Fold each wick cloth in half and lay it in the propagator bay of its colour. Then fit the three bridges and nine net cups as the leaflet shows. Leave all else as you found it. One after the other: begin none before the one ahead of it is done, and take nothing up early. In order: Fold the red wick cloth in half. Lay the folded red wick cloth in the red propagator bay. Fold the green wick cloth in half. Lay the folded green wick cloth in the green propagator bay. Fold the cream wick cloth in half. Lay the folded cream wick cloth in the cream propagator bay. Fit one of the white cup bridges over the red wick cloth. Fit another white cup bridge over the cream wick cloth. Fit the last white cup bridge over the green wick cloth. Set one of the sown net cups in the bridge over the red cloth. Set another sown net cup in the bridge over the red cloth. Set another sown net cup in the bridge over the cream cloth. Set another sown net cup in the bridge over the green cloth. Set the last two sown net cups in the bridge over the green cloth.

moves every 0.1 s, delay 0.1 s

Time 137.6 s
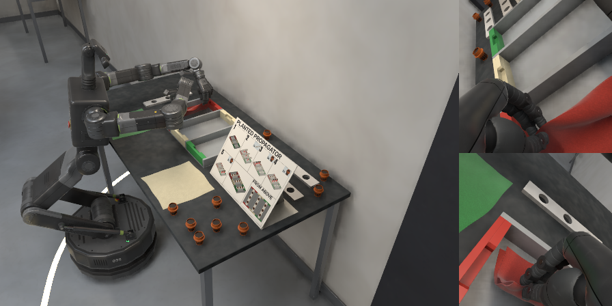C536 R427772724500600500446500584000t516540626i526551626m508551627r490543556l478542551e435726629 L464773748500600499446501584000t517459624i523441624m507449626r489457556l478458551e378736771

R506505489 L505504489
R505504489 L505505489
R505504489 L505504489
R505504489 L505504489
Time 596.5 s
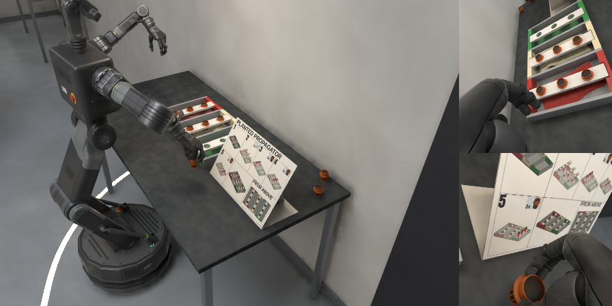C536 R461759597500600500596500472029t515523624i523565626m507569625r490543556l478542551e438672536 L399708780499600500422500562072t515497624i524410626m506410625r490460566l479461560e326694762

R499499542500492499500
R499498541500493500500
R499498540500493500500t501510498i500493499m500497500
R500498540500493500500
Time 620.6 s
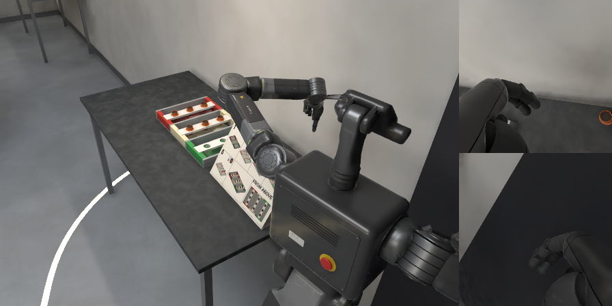C536 R670750449500600500546500589052t515513625i524580625m507580625r490540566l479539560e676692350 L586705582500600500475500403072t515497624i524410626m506410625r490460566l479461560e501651543

hold
hold
hold
hold
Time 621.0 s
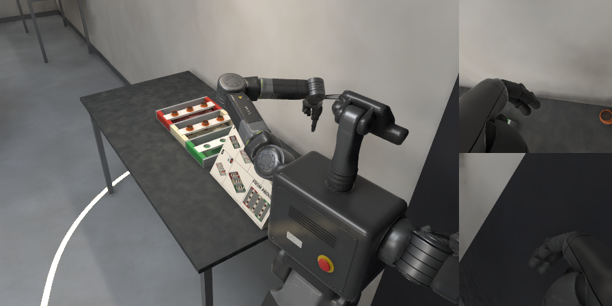C536 R669750448500600500546500589052t515513625i524580625m507580625r490540566l479539560e676692350 L585705581500600500475500403072t515497624i524410626m506410625r490460566l479461560e501651543

hold
hold
hold
L502505500t500495500i500502499m500503500
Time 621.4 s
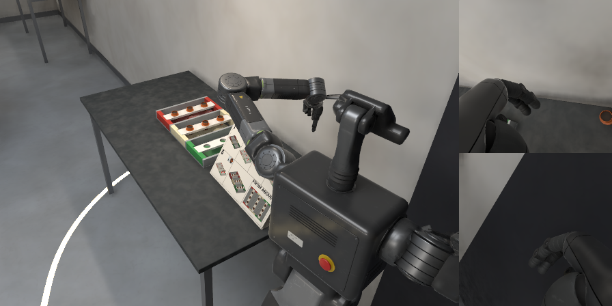C536 R669750449500600500546500589052t515513625i524580625m507580625r490540566l479539560e676692350 L586705581500600500475500403072t515497624i524410626m506410625r490460566l479461560e501651544

L506512502t500494500i500508499m500505500e507508505
L510520504t500494500i500505500e511514508
L513525506500499500500t500494500i500506500m500505500e513515509
L515530507t500495500i500504500m500505500e516514509
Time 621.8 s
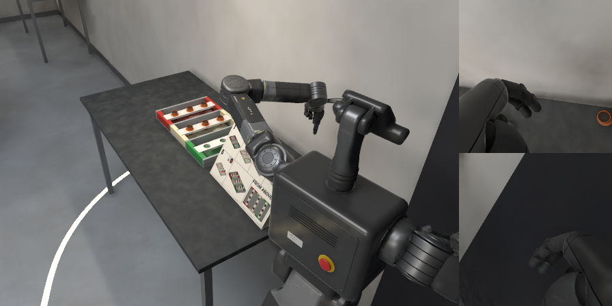C536 R669750449500600500546500589052t515513625i524580625m507580625r490540566l479539560e676692350 L588711583500600500475500403061t515491624i524416625m506415625r490460566l479461560e503653545

L516532507i500502500m500502500e518515509
L516534506500499500500t501483499i499508500m500508499r500499498l500500498e521514509
L516533506t500497500i500502500m500502500r500499500l500501500e520508507
L516533507501499499500t500487498i499508499m500507499r500500498l500500498
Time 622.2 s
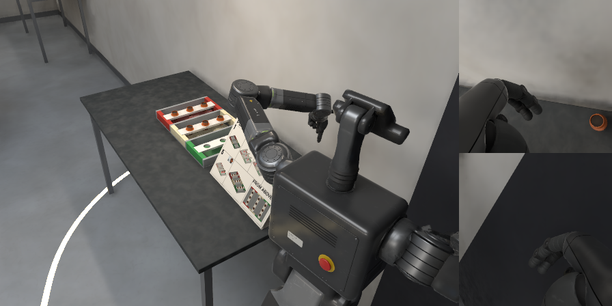C536 R669750449500600500546500589052t515513625i524580625m507580625r490540566l479539560e676692350 L595724586499600500476500403044t516481624i523422625m506421625r490460565l479461559e511659549

L515534507t499508501i500497501m500498501r500500501l500500501
L516533507500499499500i500497501
L516533507500499500500
L515533507t500504500
